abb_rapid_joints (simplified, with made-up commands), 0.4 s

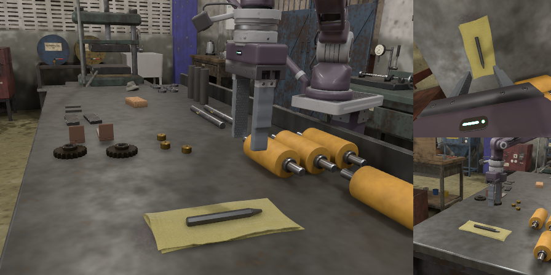R joints -23 51 2 60 -2 68 45, 602 164 149, 0 0 -100, -34 -94 0, 61. Camera 986 524 301, -61 -74 -29, -78 63 2
MoveAbsJ [-22.7,51.4,2.1,60.3,-2.0,68.4,44.9], v10, fine, tool0;
g_MoveTo 60.6;

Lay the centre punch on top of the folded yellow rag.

Stop;
